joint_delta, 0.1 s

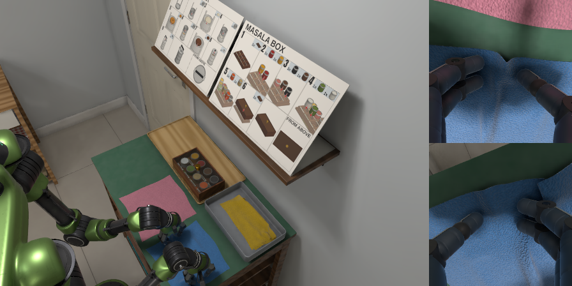R joints 1 -2 128 -8 -85 -169, 476 -242 19, 1 0 -100, -97 24 -1, 35, tips 0 -27 145, 12 26 146, -12 25 146. L joints -40 10 113 -26 -89 -146, 472 -40 18, 3 0 -100, 100 3 3, 35, tips 0 26 146, 12 -25 147, -12 -26 146. Torso joints 509. Base. Camera 226 -738 1343, 38 58 -72, 84 -55 0

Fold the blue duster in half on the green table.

R498496499497509501501t500500500i500501500m500502501 L500499498500502501501t500500500i500500500m500501500 B500500500
